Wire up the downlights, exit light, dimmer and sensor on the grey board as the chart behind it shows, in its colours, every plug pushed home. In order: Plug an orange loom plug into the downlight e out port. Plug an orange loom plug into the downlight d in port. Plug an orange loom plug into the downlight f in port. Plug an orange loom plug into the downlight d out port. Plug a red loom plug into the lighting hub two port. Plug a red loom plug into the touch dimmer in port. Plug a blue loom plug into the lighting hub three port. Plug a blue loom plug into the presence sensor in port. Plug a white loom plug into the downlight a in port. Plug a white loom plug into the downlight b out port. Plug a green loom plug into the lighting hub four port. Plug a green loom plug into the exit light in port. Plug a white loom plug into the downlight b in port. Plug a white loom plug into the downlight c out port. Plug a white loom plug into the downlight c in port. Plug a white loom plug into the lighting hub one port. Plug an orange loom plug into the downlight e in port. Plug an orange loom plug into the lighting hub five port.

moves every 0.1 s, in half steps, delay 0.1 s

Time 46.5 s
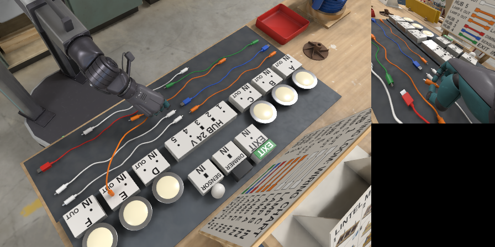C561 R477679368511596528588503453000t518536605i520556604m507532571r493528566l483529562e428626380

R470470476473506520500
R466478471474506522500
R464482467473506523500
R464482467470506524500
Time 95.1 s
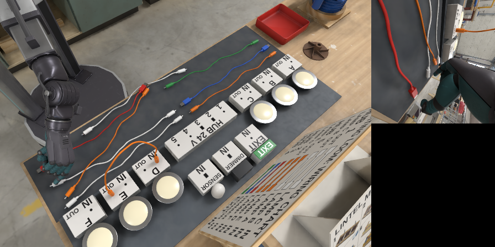C561 R401680312431560460562521425043t515505621i515590621m506536587r492531578l482532570e405633371

R510492495498492496500t500503496i500496495
R521486490494484494500t500507490i500493490
R530480483494478491500t500510487i501491485
R536476480492472490500t501510489i501491488
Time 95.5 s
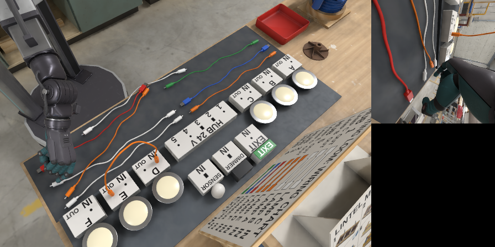C561 R404678311435561455567518428037t515509617i515586617m506536587r492531578l482532570e404632372

R541472477490466489500t501510493i501490494
R541474477490466486500t501510496i501490498
R537478479491470487500t501510498i501494500
R531480482492474490500t501504499i501494500
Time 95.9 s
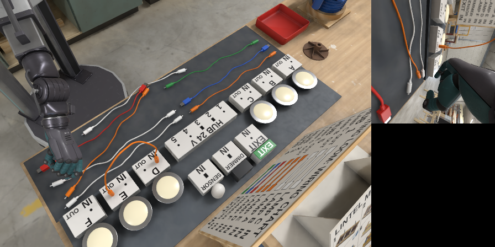C561 R414672305454562437584507446016t517523605i517572606m506536586r492531578l482532570e401629371

R524484485494480491500
R516490489496486495500t500500499
R509494494497492498500t500501499i500498499
Rt500502500
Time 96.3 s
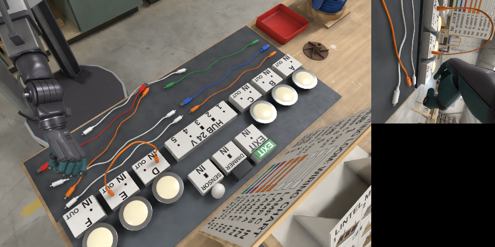C561 R419669302466561429591501458011t517526604i518568606m506536586r492531578l482532570e398628369

Rt500501499i500496498
Rt500500501i500499500
Rt500501500i500498500
Ri500501500
Rt500499500i500503500
R495506504503506502500t499495500i499506500
R487512509506514506500t499492502i498509500
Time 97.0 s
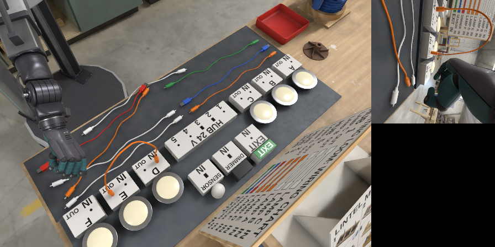C561 R419669302467561428591500458008t517528604i518567605m506536586r492531578l482532570e398628368

R482514510507520507500t499490502i499510500
R482512510507522507500t498489505i498511505
R482512510505522508500t498489509i498511510
R482512510506522509500t499489512i499511514
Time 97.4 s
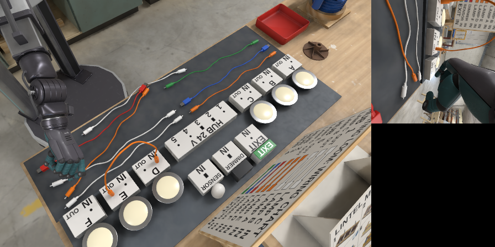C561 R414672305455563436584506447025t516517607i516579606m506536587r492531578l482532570e401628370

R482514510506522509500t500493510i500505511
R480514509506520509500
R479514510506520509500t500499503i500501502
R482512510507520507500t500498501
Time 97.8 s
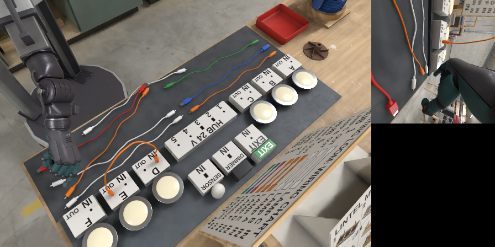C561 R409674307442562447574513435041t515506619i515588621m506536587r492531578l482532570e404629370

R485512509507520507500
R486512507506518506500
hold
R497502501501504503500
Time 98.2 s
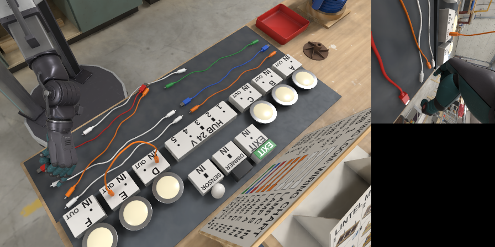C561 R405677310433561459564520425043t515505621i515590622m506536587r492531578l482532570e407630369

R500500500
hold
R503502499
R501516498
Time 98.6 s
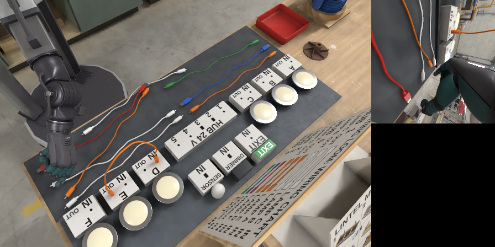C561 R405677310431561460562521424043t515505621i515590622m506536587r492531578l482532570e408630369

R500528500502498501500
R498534503
R495532508
R486520517
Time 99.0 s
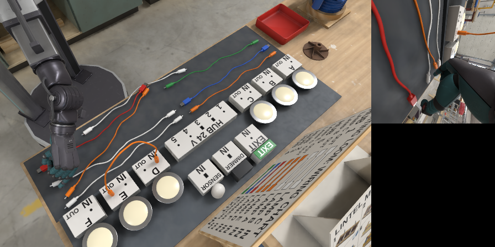C561 R404683310431560460563522425043t515505621i515590622m506536587r492531578l482532570e408634369

R478508526
R476500530
R477498528
R482494524
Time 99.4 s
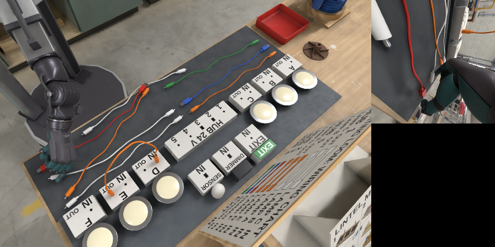C561 R400685316431561460563521425043t515505621i515590622m506536587r492531578l482532570e404636374

R486488517
R496478507
R501474498
R504484498
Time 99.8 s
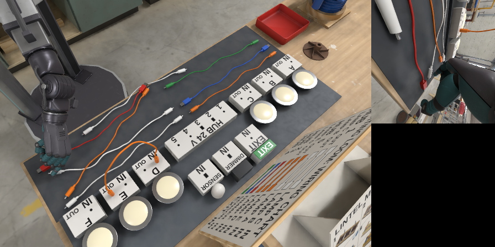C561 R397681319431561460563521425043t515505621i515590622m506536587r492531578l482532570e400634378

hold
R501500498
R501500498
R501496498t500501499i500499498
R504480498t500505492i500495492
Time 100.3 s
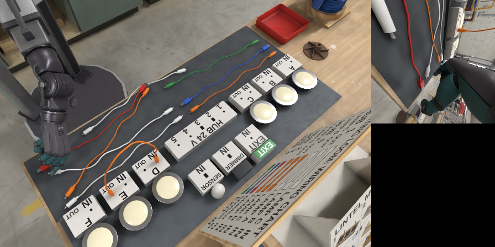C561 R397680319431561460563522425043t515505620i515590622m506536587r492531578l482532570e401632377

R505458496498498499500t500509488i500492488
R514436490497494498500t501511488i501491486
R522424484494488494500t501510492i502490491
R534434472491480492500t501510494i502490495
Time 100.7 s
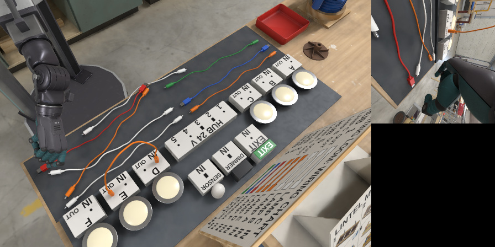C561 R399669317434561457565519427027t516516608i516580608m506536587r492531578l482532570e401625377

R544458464490474489500t501510497i501490498
R550486459489470488500t501504498i501494499
R549506458487468487500t501504500i501495500
R545522460489472488500
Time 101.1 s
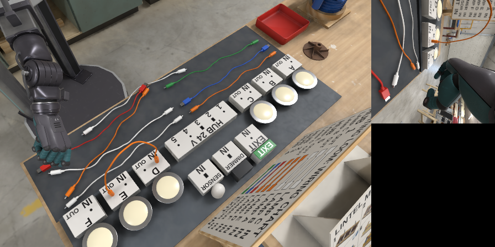C561 R409662309449562441580509440013t517525604i517570605m506536586r492531578l482532570e400619375

R542528465490478489500t500503500
R531532474495486492500t500500499i500498499
R520530484498492496500t500504498i501493497m501499497r500500497l501500498
R510520492t500501500i499500500m500501500r499500500l500500501
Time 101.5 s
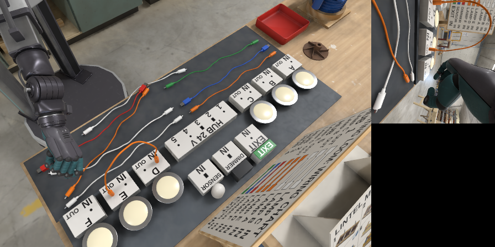C561 R417667302461562431587501451009t518528604i518567605m506536586r492531578l482532570e400625369

Rt500502500i500498500m500501500r499500500l500500501
R503502499t500499501i499503501m500501502r500500501
hold
hold
hold
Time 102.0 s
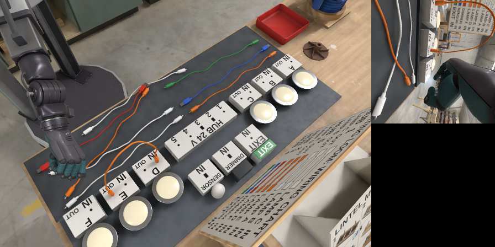C561 R418669302462561431588500452007t518529604i518565605m506536586r491531578l481532570e400628368

R499518497
R497536493
R497550491500498500500
R497558491
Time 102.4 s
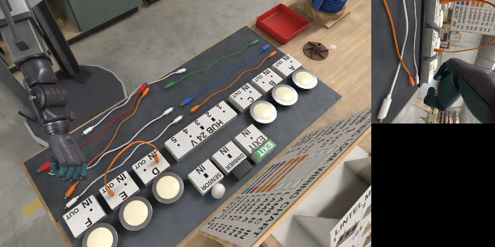C561 R417674301462561431588500452008t518529604i518566605m506536587r491531578l481532570e400631368

R495558492502498501500
R495554492
R497544493
R499532494
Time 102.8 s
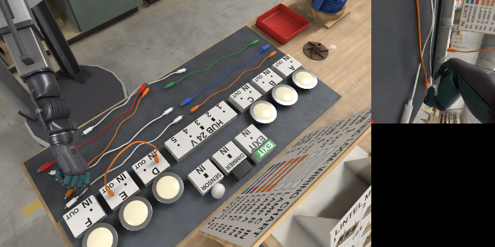C561 R416686299463562430588500453008t518529604i518566605m506536587r491531578l481532570e399641365

R499520497
R501510498
R501504498
hold
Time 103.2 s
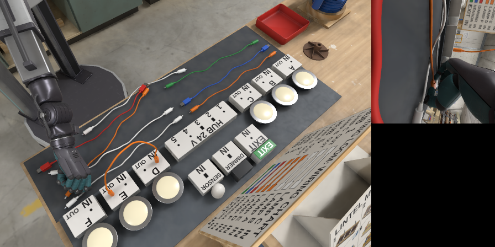C561 R416690298463562431588500453008t518529604i518566605m506536587r491531578l481532570e399645364

hold
R502502501
R502504501
hold
R501504498
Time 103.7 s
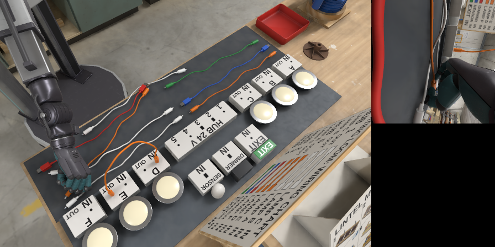C561 R416690298463562431588500453008t517529604i518567605m506536587r491531578l481532570e399645364

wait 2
Rt500503500i500497500
Rt501505500i501496500
hold
Ri501495499
Rt500502500
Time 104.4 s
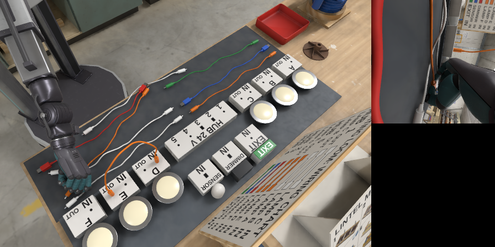C561 R416690298463562430588500453004t517532604i518566605m506536587r491531578l481532570e399645364

Ri501495499
Rt500502500i501495499
Rt500502500
Rt500502500i501495499
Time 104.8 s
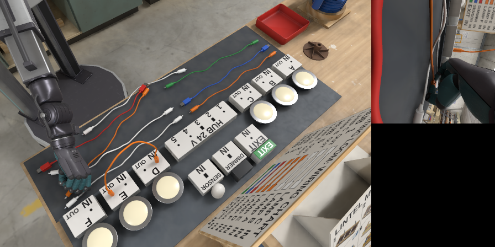C561 R416690298463562430588500453000t517535604i518563605m506536587r491531578l481532570e399645364

Rt500502500i501495499
Rt500498500i500499500
Rt501504497i501493496m500499498r500500498l501500499
Rt502511493i503487492m500498496r500499496l502499496
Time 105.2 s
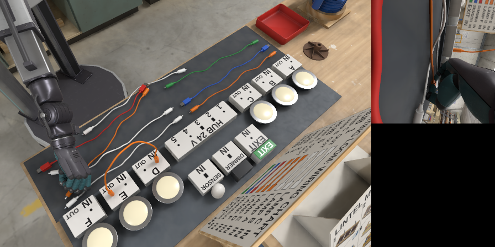C561 R416690298463562430588500453000t517536604i518562605m506536587r491531578l481532570e399645364

Rt502516491i504483489m500498496r500499496
Ri503485491m500498496r500499496l502499496
Rt502516491i502485491m500498496r500499496l502500496
Rt503517490m500499496r500499496l501500496
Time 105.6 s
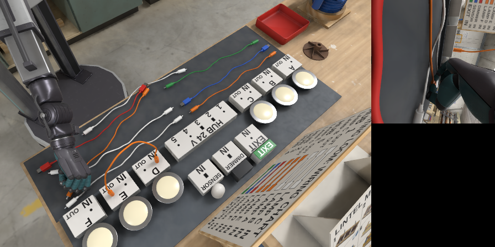C561 R416690298463562431588500453000t517537603i519559603m506534582r492530574l483531566e399645364

Rm500499496r500499496l501499496
Rt503516489m500499496r500499496l500499496
Rm500499496r500499496
Rm500499496r500499496
Rm500499496r500500496l501501499
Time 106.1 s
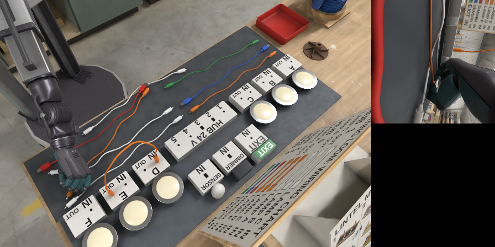C561 R416690298463562431588500453000t517538604i519559603m507532575r492528568l483530559e399645364

hold
Rm500500497r500500497l500501499
hold
Rr500500497l501499505
Rl501499505
hold
Rl502500505
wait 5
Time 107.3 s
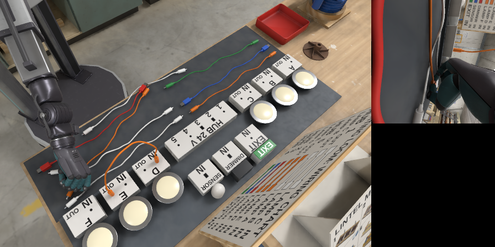C561 R416690298463562431588500453000t517538604i519559603m507532571r493528566l483529562e399645364

hold
R501502498
R501498498
R501490498
R501484498
R500482500504500498500
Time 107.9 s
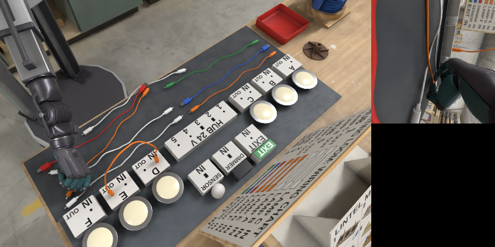C561 R416688298463562431588500453000t517538604i520559603m507532571r493528566l483529562e399644364

R498482499509502494500
R499476497514506490500
R501468498520508487500
R501462498525508483500
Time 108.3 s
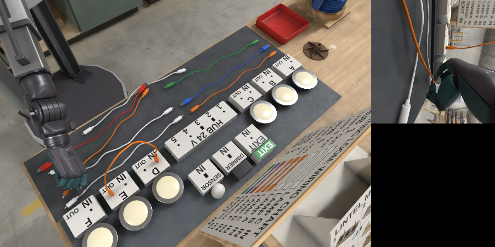C561 R416684298464567435587499451000t517538604i520559603m507532571r493528566l483529562e398639363

R502458497527508480500
R507462493530510479500
R511470490530510479500
R516476486530510479500
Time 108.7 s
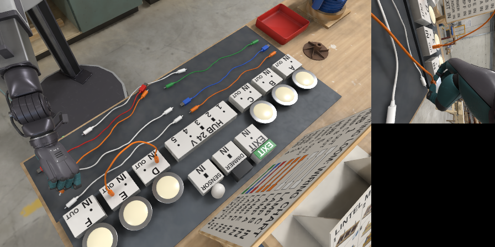C561 R416677298471583452584498445000t517538604i520559603m507532571r493528566l483529562e396627356

R517482485530508479500
R518486483529508481500
R519486481529510481500
R519486481530510479500
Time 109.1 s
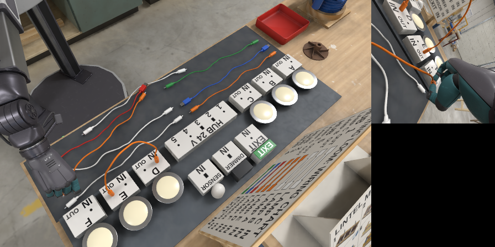C561 R421672296484596477579498439000t517538604i520559603m507532571r493528566l483529562e395620346

R519486481530510479500
R519486481530510479500
R518488483527510480500
R518488483527510480500
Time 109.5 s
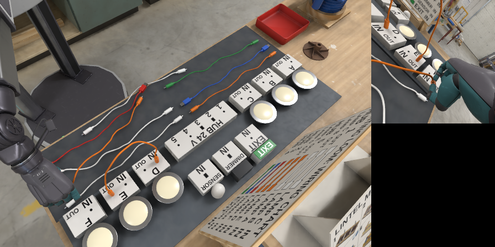C561 R425670293499600499574501433000t517538604i520559603m507532571r493528566l483529562e395616334

R518486483530510479500
R518488483530508479500
R518488483529508481500
R518490483529510481500
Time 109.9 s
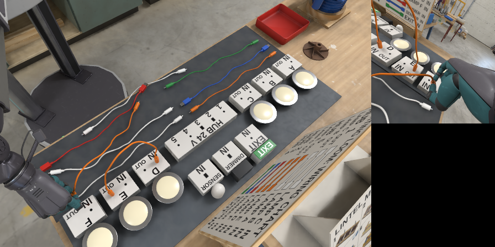C561 R429667290515597520569505428000t517538604i520559603m507532571r493528566l483529562e393614322

R518492483530510479500
R520502484528510478500
R518512483527510480500
R516524486522508484500
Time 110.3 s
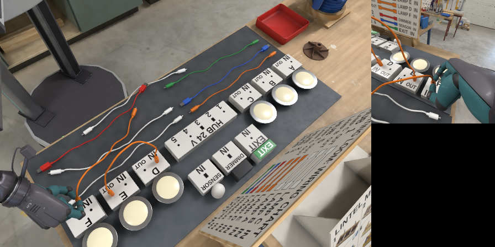C561 R434666287531587539565510425000t517538604i520559603m507532571r493528566l483529562e391617311

R514532490518506487500
R512530493514504490500
R506520494509502494500
R504512498504502498500
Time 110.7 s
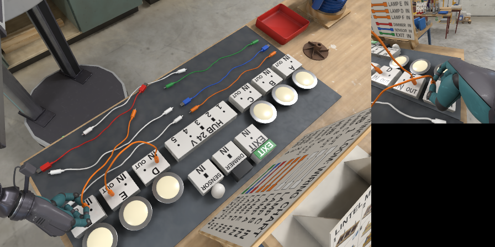C561 R437671285540578548563514424000t517538604i520559603m507532571r493528566l483529562e390625305

R503506499
hold
hold
R502504501
R503506499
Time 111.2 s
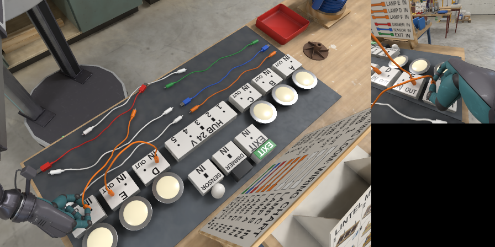C561 R437672285541577548563515424000t517538604i520559603m507532571r493528566l483529562e390627304

R504506500
R503506502
R502506501
R501504498
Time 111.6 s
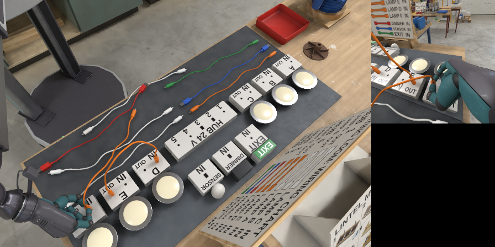C561 R437674285541578548563515424000t517538604i520559603m507532571r493528566l483529562e390628304

R501506498
R502506501
R502506501
R503508499
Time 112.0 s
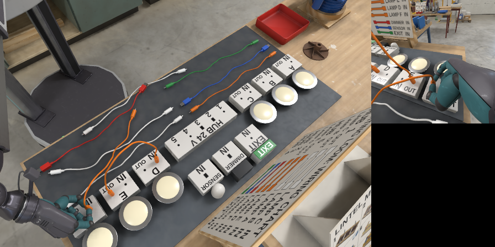C561 R437675285541578548563514424000t518537604i520558603m507532571r493528566l483529562e390629304

hold
hold
hold
R502506501t500507497i500494497m500504514r499502510l499503508
R502512501t501514492i502488492m500503511r499502507l500503505
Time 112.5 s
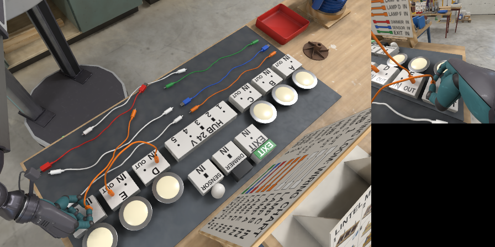C561 R437676285541578548563514424000t518537604i520558603m507532571r493528566l483529562e390630304

R503514499t503520487i504482487m500501503r499501500l501502500
R503514499i504483488m500499496r500499496l502500496
R502516501t502520487r500499496
R503516502m500499496r500499496l501500496
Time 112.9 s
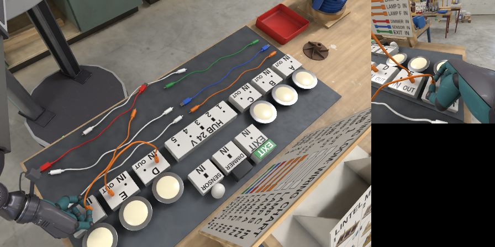C561 R437677285541578548563514423000t519537604i519558603m507533578r492530570l482531564e390631304

R503514502m500499496r499499496l501500496
R502514501m500499496r499499496l501500496
R502516501m500500496r499500497l501500497
hold
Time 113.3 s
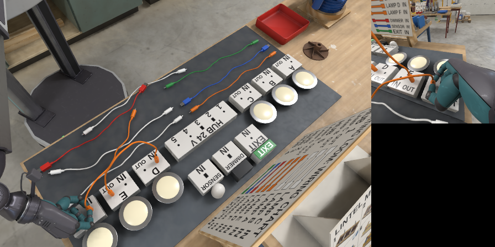C561 R437678285541578548563514423000t519537604i519558602m507532573r492528565l482530559e390632304

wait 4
R503514502
hold
hold
R503502499t500511494i502491495r500500499
R502502501t499500500i500501500r500499500l500500501
Rt500499500r499500500l500500501
